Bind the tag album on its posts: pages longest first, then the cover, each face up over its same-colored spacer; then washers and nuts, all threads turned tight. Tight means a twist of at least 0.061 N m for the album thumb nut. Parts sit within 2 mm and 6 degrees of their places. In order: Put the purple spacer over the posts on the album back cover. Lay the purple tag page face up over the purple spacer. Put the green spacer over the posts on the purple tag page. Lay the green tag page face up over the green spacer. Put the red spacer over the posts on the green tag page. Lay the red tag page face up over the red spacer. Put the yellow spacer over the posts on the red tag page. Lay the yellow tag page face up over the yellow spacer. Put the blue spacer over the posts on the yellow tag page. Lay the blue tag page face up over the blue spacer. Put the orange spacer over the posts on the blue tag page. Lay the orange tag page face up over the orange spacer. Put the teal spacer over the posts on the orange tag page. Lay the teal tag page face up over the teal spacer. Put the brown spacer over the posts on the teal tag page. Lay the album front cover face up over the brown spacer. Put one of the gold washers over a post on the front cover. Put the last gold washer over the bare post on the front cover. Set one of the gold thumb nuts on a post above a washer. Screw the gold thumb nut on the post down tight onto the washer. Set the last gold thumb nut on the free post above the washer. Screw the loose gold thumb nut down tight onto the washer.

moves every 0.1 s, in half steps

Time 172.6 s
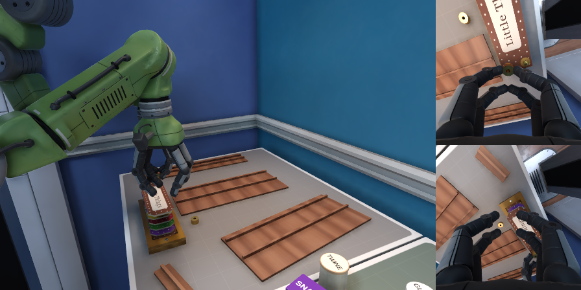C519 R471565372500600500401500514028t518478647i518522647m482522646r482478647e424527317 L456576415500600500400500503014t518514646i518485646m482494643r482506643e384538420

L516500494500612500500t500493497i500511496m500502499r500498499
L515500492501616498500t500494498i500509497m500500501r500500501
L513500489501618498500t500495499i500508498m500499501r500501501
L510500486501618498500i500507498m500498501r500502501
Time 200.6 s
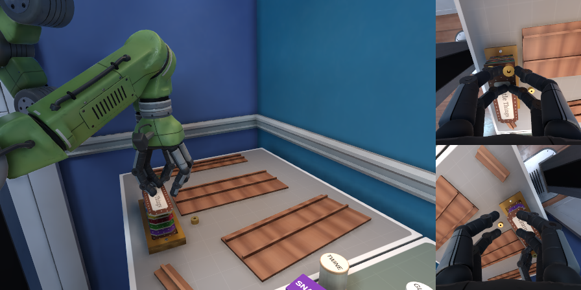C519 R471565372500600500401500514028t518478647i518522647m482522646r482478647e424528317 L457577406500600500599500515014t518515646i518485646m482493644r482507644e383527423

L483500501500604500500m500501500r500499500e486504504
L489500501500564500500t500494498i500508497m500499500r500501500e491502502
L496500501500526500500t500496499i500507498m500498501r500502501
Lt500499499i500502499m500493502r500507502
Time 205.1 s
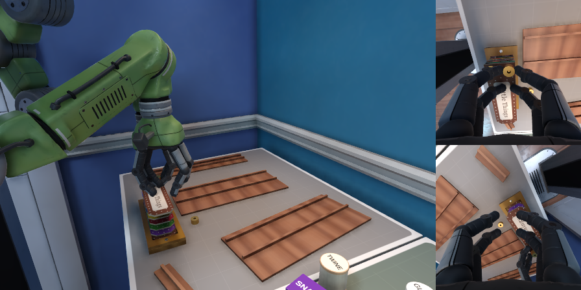C519 R471565372500600500401500514028t518478647i518522647m482522646r482478647e424527317 L457577406500600500596500528015t519516647i518484646m482489645r482511645e384528423

L500500500500500500500t499493498i500507498m500504499r500496499
L498500499500510500500i500508497m500505498r500496498
L496500499500520500500t500493497i500509497r500496498
L494500498500526500500t500493497i500510497m500503499r500497499
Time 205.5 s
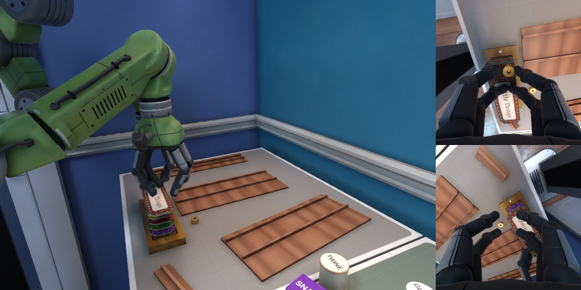C519 R471565372500600500401500514028t518478647i518522647m482522646r482478647e424527317 L457577406500600500598500520015t519515647i518484646m482493644r482507644e383527423

L494500498500530500500t500492497i500511497m500503499r500497499
L494500498500530500500t499491497i500512496m500504498r500496498e496504501
L494500498500526500500t499490496i500513495m500505497r500495497
L497500497498516499500
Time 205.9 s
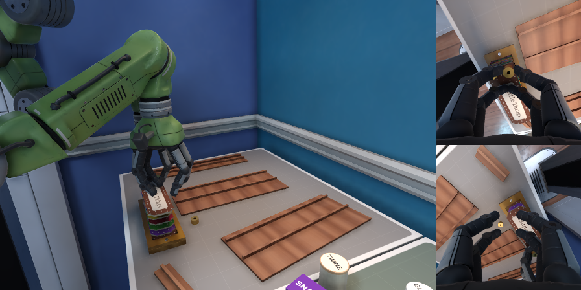C519 R471565372500600500401500514028t518478647i518522647m482522646r482478647e424528317 L456577406500600500600500501013t519515646i518485646m482494643r482506643e382528423

Lm500504498r500496498
L501500496500502500500
Lt499490496i501513495m500505498r500495498
hold
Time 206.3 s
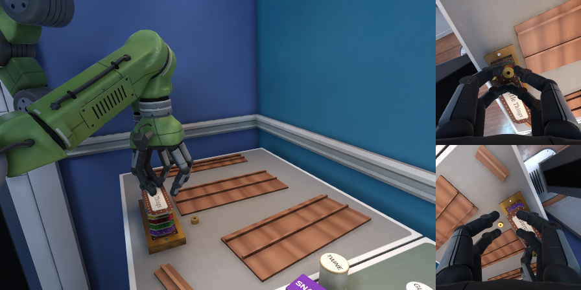C519 R471565372500600500401500514028t518478647i518522647m482522646r482478647e424527317 L456577406500600500600500499014t519515646i518485646m482494643r482507643e382527423

Lt499493497i501511496m500504498r500496498
Lt500498499i500504499m500501499r500499499
Lt500501500i500499500m500499500r500501500
Lt500501500m500499500r500501500
Lt500502500i500498500m500498500r500502500
Lt500502500i500498500m500497500r500503500
Lt500504500i500496500m500496500r500504500
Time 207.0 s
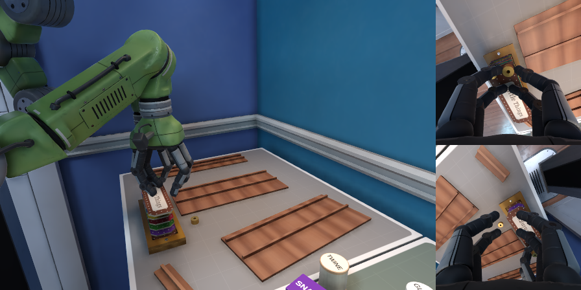C519 R471565372500600500401500514028t518478647i518522647m482522646r482478647e424527317 L456577406500600500600500499019t519517646i518482646m482491643r482509643e382527423

Lt500502500i500496500
Li500496500
hold
hold
hold
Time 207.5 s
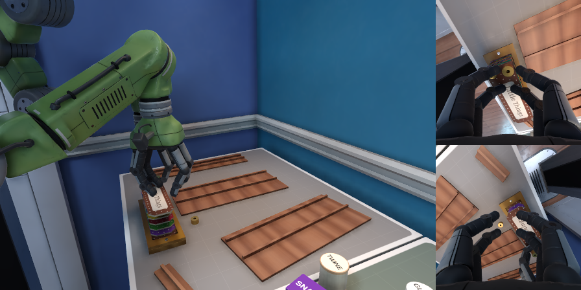C519 R471565372500600500401500514028t518478647i518522647m482522646r482478647e424527317 L456577406500600500600500499025t519520647i518479646m482488643r482512643e382527423

R501500502500502500500 L498488499t499505500i500493501m500491502r500509502
R502504507500506500500 L501478504t499511500i500486500m500483503r500517503
R507508512500512500500 L510472522t499516500i500484500m500478503r500522503
R513510518500518500500 L523474544t500517500i500484500m500477502r500522502
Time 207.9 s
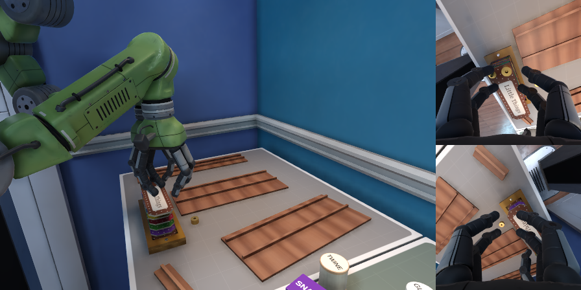C519 R472566373500600500402500520028t518478647i518522647m482522646r482478647e425528318 L458573409500600500600500499052t518533647i518465646m482471646r482529646e383526422

R519514526500526500500e521510523 L536480569t500512500i500491500r500516500
R522520533500532500500e522508525 L546486586i500495500m500491500r500509500
R526524541500536500500e525508530 L549490595
R527526543501540498500e528510533 L551490598
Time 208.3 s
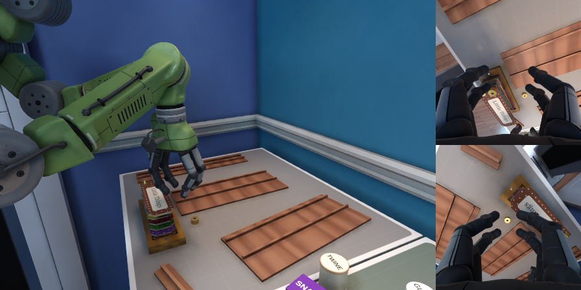C519 R477570381500600499409500542028t518478647i518522647m482522646r482478647e430530324 L467570426500600499600500499067t518542647i518458646m482459647r482541647e390523419

R527526543502542499500e528516533 L551490598r500501500
R526526539502544501500e526518532 L553490599
R522526531502544501500 L551490598
R518526524501540498500 L551488598
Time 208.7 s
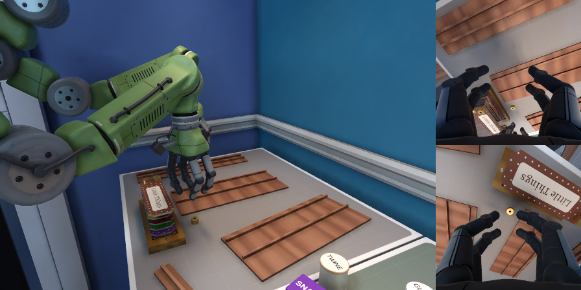C519 R483576388500600500427500568028t518478647i518522647m482522646r482478647e436533330 L477568447500600499600500499067t518542647i518458646m482458647r482542647e405522421

R515534521501528498500 L551488598
R511540520 L551488596
R508544515 L549490591
R504540509 L545490584
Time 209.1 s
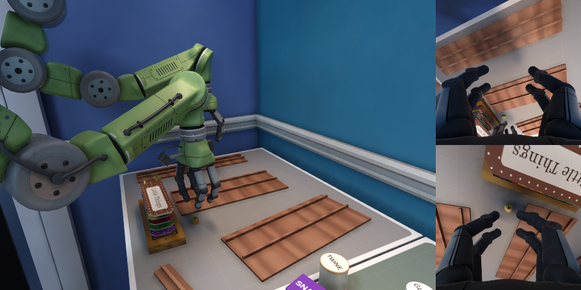C519 R485585392500600500433500574028t518478647i518522647m482522646r482478647e438538334 L488566466500600499600500499067t518542647i518458646m482458647r482542647e420519430

R501534504 L536492569
R498526501 L528492554
R498516499 L519494535
R499510498 L511494520
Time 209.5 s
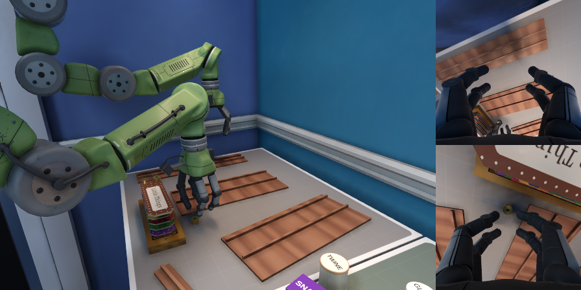C519 R485590393500600500433500574028t518478647i518522647m482522646r482478647e438540333 L493565477500600500600500499067t518542647i518458646m482458647r482542647e428516437

L504496507
hold
R499498498500502500500
hold
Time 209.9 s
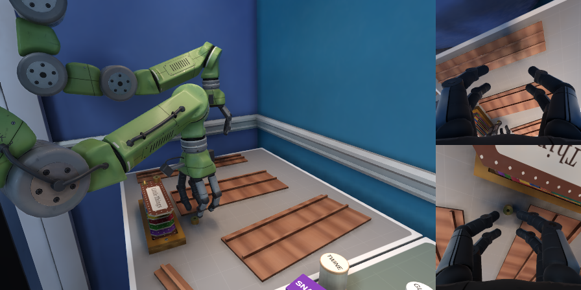C519 R486590393500600500433500575028t518478647i518522647m482522646r482478647e438540333 L494565477500600500600500499067t518542647i518458646m482458647r482542647e429516438

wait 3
R497500497
L497498497
hold
hold
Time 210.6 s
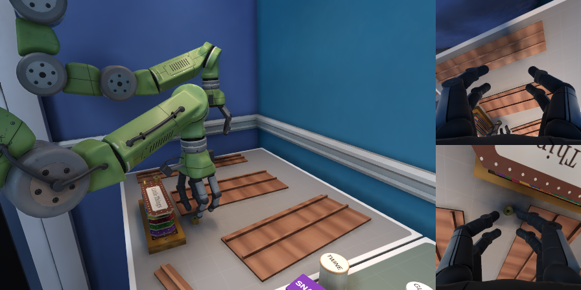C519 R485590393500600500433500575028t518478647i518522647m482522646r482478647e438540333 L493565477500600500600500499067t518542647i518458646m482458647r482542647e429516437

hold
R498506499
R498514499
R498520499
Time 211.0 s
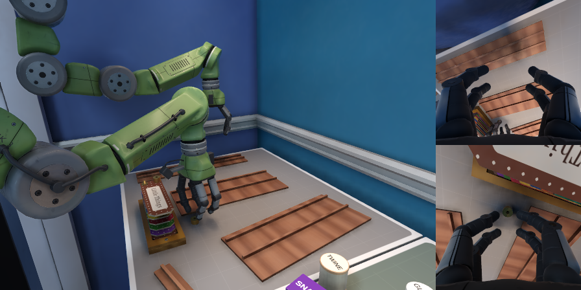C519 R485592393500600500433500575028t518478647i518522647m482522646r482478647e438540333 L494565477500600500600500499067t518542647i518458646m482458647r482542647e429516437

R500522500
R500520500
R501514498
R499508498
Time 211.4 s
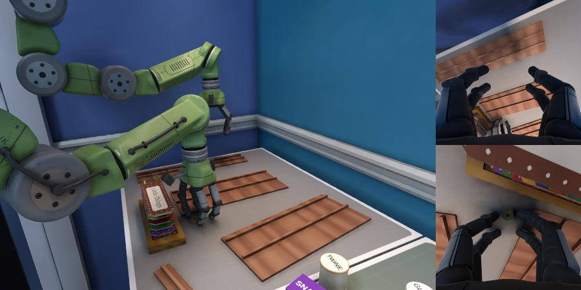C519 R485596393500600500433500574028t518478647i518522647m482522646r482478647e437541333 L494565477500600500600500499067t518542647i518458646m482458647r482542647e429516437

hold
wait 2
Rt500505500i500495500m500495500r500505500
hold
Rt500505500i500495500r500505500
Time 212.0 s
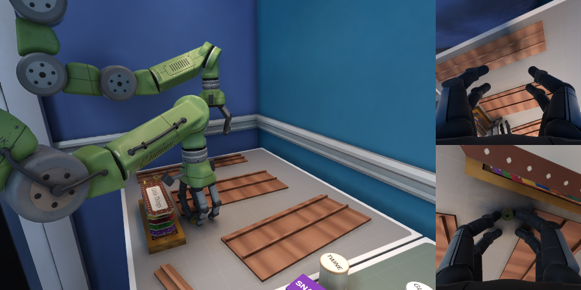C519 R485596393500600500433500575022t518481647i518519647m482519646r482481647e437541333 L494565477500600500600500499067t518542647i518458646m482458647r482542647e429516437

Rt500502499i500498499r500502499
Rt500504498i500495498m500495498r500505498
Rt500504499
R499494498m500496499
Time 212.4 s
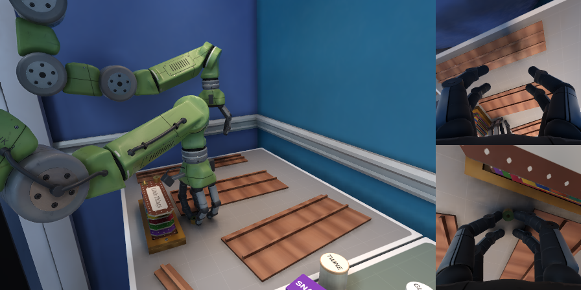C519 R485596393500600500433500575017t518484646i518517646m482514645r482486645e437542333 L494565477500600500600500499067t518542647i518458646m482458647r482542647e429516437

R499486498
R498468499r500501500 L499498498
R498448501i500495499r500501500
R486428504
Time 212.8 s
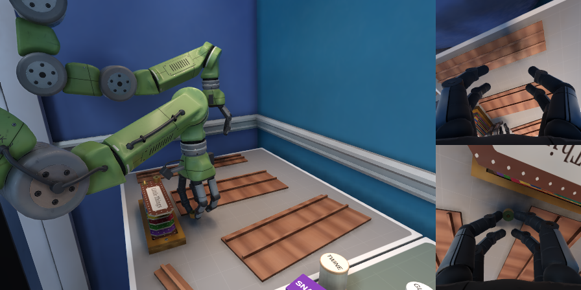C519 R485590393500600500433500575017t518484647i518517646m482512645r482488645e438540333 L494565477500600500600500499067t518542647i518458646m482458647r482542647e429516437

R471412513
R463418519500486500500
R461444520500462500500
R463470519499442502500
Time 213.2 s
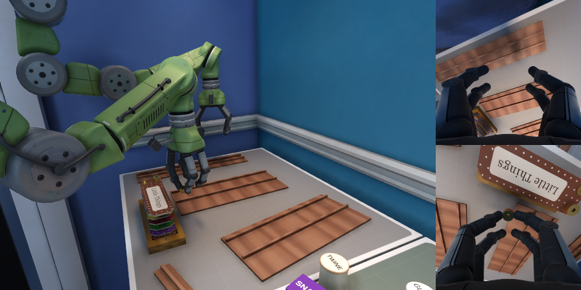C519 R479575396501600500425500566017t518484647i518516646m482512645r482488645e437535334 L494565477500600500600500499067t518542647i518458646m482458647r482542647e429516437

R468484516499434502500
R471488513500434500500
R470490510500434500500
R468490511500432500500
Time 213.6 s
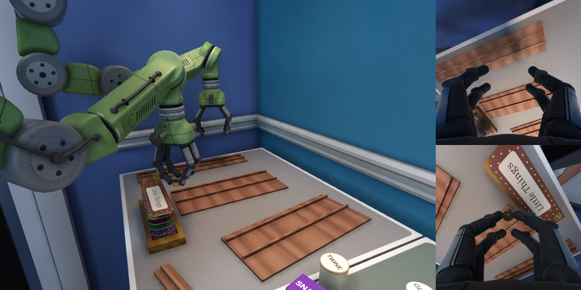C519 R473572399500600500403500525017t518484647i518516646m482512645r482488645e437531334 L494565477500600500600500499067t518542647i518458646m482458647r482542647e429516437

R466490511500432500500
R466492511500434500500
R464494510500434500500
R462494510499434502500
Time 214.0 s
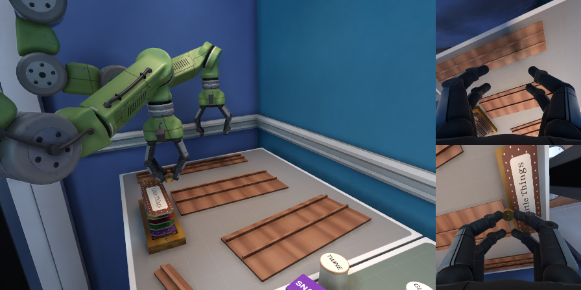C519 R466571402500600500403500477017t518484647i518516646m482512645r482488645e435529334 L494565477500600500600500499067t518542647i518458646m482458647r482542647e429516437

R460496509501432502500
R460496509502432501500
R458498507500434500500
R460496509500434500500
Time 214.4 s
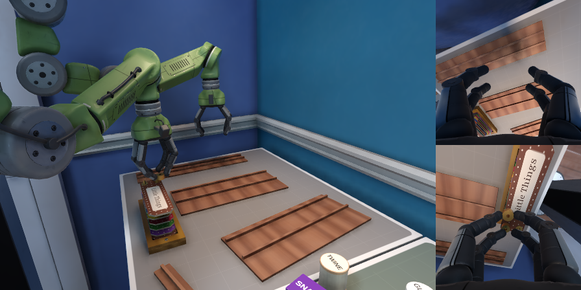C519 R458570404500600500424500434017t518484647i518516646m482512645r482488645e434526333 L494565477500600500600500499067t518542647i518458646m482458647r482542647e429516437

R460498507500434500500
R461498505502434501500e495484494
R461498505502432501500
R465498505502434501500
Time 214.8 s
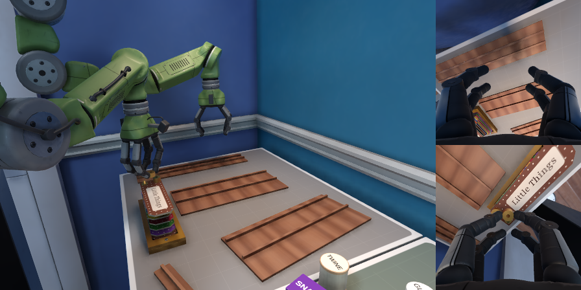C519 R450570406500600500463500407017t518484647i518516646m482512645r482488645e433523332 L494565477500600500600500499067t518542647i518458646m482458647r482542647e429515437

R470498502500438500500
R477498502500450500500
R481504501500464500500
R487510501502480501500
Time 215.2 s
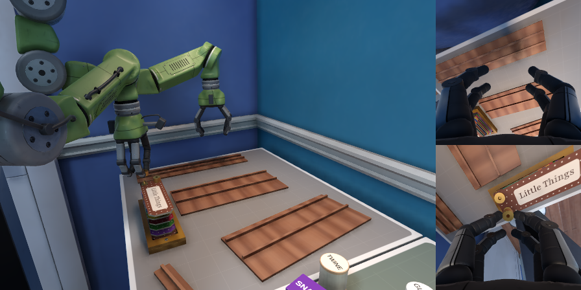C519 R445570407500600500499500400017t518484647i518516646m482512645r482488645e433522332 L494565477500600500600500499067t518542647i518458646m482458647r482542647e429515437

R492514500500490500500
R496512501500498500500
R498506499
hold
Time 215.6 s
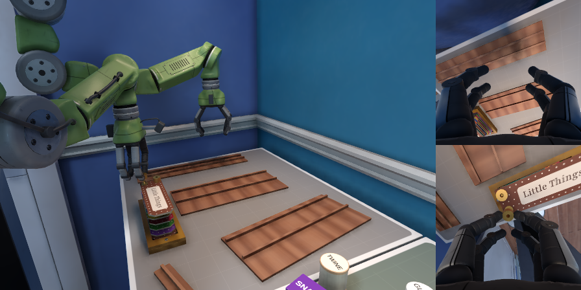C519 R444573407500600500504500400017t518484647i518516646m482512645r482488645e433523332 L494565477500600500600500499067t518542647i518458646m482458647r482542647e429515437

hold
R499506496
R499514496
R501516496
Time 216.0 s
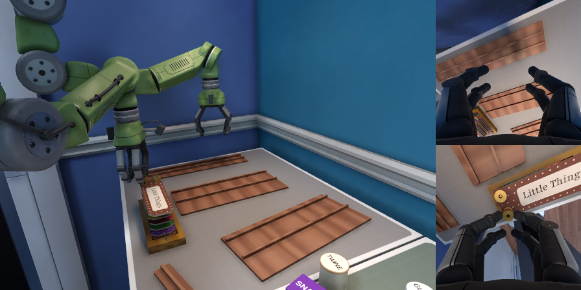C519 R444575407500600500503500400017t518484647i518516646m482512645r482488645e433524331 L494565477500600500600500499067t518542647i518458646m482458647r482542647e429515437

R501510498
R499504498
hold
R499500498
hold
R499500498500502500500t500506498i500494498m500497499r500503499
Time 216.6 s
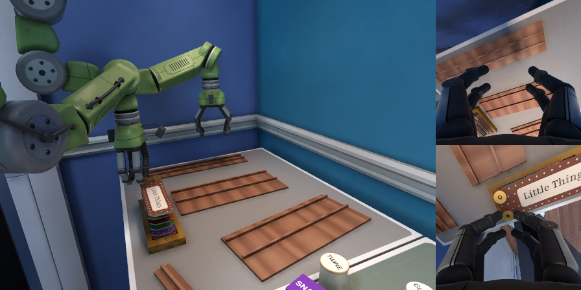C519 R444576407500600500503500400017t518484647i518516646m482512645r482488645e433524331 L494565477500600500600500499067t518542647i518458646m482458647r482542647e429515437

R498500499500510500500t500510496i500489496m500492497r500508497
R499500502500524500500t500513495i500485494m500488495r500512495
R500500506500552500500t500512495m500491496r500509496
R502500509500574500500t500511496i500486495m500495498r500505498
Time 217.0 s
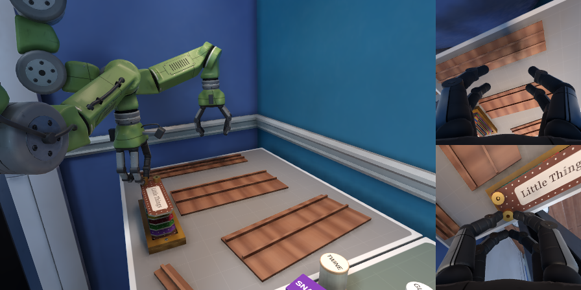C519 R444576408500600500485500401014t518485646i518515646m482506643r482494642e433525332 L494565477500600500600500499067t518542647i518458646m482458647r482542647e429515437

R502500507500574500500t500509496i500488496m500497499r500503499
R503500505500560500500t500509497i500489497m500498500r500502500
R501500502500536500500t500508497i500490497m500499500r500501500
Ri500491497
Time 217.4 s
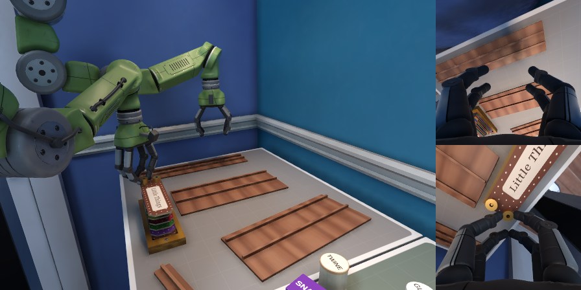C519 R445576409500600500445500416015t518485646i518515646m482507644r482493643e433528334 L494565477500600500600500499067t518542647i518458646m482458647r482542647e429515437

Rt500507498i500492497m500500499r500500501
Rt500506498i500493498m500501500r500499501
Rt500504498i500495498
Rt500502499i500498499r500500499
R499500496500496500500t500500499i500501500
R497500495500490500500t500499500i500501500m500501500r500499499
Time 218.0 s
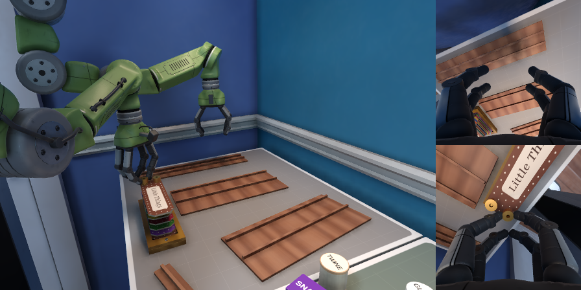C519 R445576409500600500446500416017t518484646i518516646m482508644r482493644e433528334 L494565477500600500600500499067t518542647i518458646m482458647r482542647e429515437

R497500495500478500500t500498500i500502500m500502500r500498500
R495498490500444500500t500498500i500502500m500503500r500497500
R494498484500410500500i500502500
R497498482502392501500i500501500
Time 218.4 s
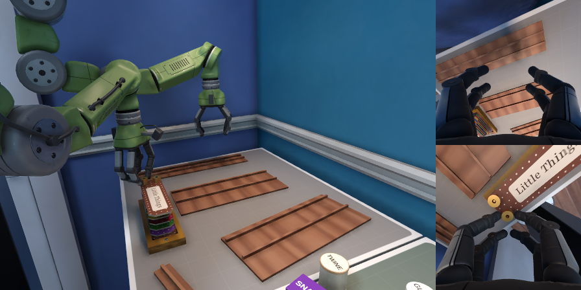C519 R444576408500600500480500402021t518481646i518518646m482510644r482490643e433526333 L494565477500600500600500499067t518542647i518458646m482458647r482542647e429515437

R499498481502386501500
R503498482501386498500t500501500m500505502r500495502
R507500483501386498500m500506502r500494502
R510500486500388500500m500506502r500494502
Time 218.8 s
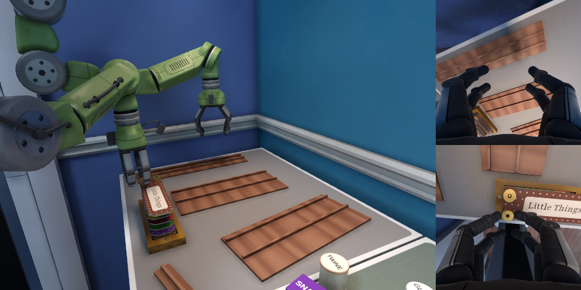C519 R445576404500600500557500418021t518482646i518519646m482514645r482486645e433522329 L494565477500600500600500499067t518542647i518458646m482458647r482542647e429515437

R510500486500390500500t501500500r500496501e498490491
R509498490500402500500m500503501r500497501e500500494
R510498493501422498500r500498501e499502498
R506498495501454498500e500500500
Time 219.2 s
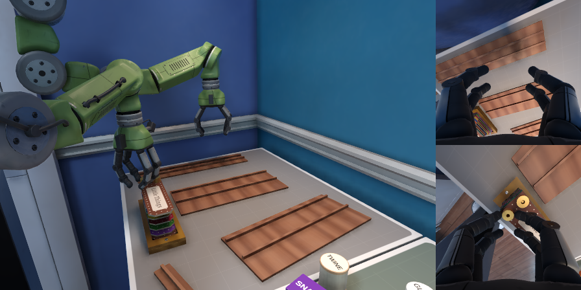C519 R447576402500600500596500472021t519482646i518519646m482518646r482482646e432521327 L494565477500600500600500499067t518542647i518458646m482458647r482542647e429516437

R501498498500482500500
hold
hold
Rt500502500i500498500m500498500r500502500
R498500499500502500500t500501500
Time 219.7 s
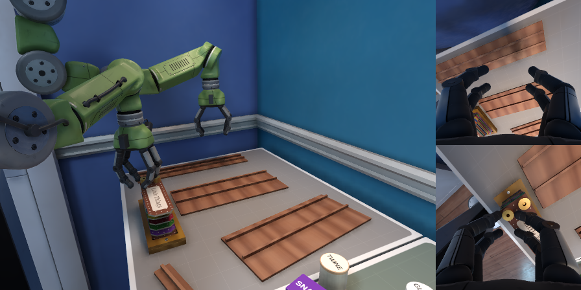C519 R448575402500600500598500480020t519482646i518518646m482518646r482482646e432521327 L494565477500600500600500499067t518542647i518458646m482458647r482542647e429516437

R496500499500510500500t500506498i500492497m500492497r500508497
R496500499500522500500t500503500i500497500m500497500r500503500
R491500502500556500500t500504498i500494498m500495498r500505498
R486498504500592500500t500509496i500487495m500490496r500510496
